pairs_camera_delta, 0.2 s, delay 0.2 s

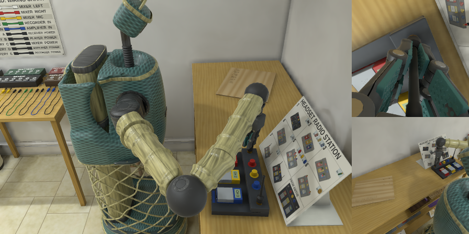R 305 104 1217, 3 82 57, 68 41 -61, 8. Base. Camera 901, -5 -82 -57

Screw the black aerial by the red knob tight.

position x=-3 y=-4 z=+4 rotation rx=+1.3 ry=+22.1 rz=+15.4 grip=-8 | base forward=+0 left=+0 turn_left=+0.0
